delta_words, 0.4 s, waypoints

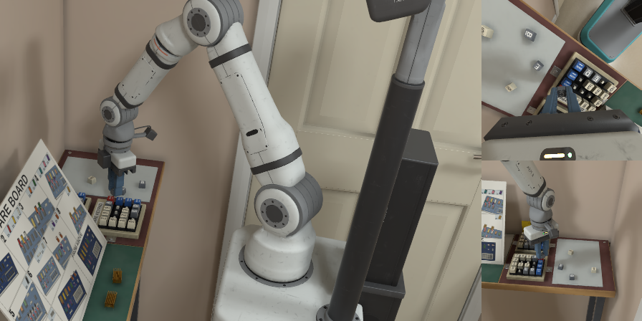R -196 917 1351, -1 100 0, 60 1 -80, 17. Base. Camera 977, 7 51 86, 99 -13 0

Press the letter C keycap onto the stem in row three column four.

R right 32 down 4 near 25 cw 34 close 17 B500500500
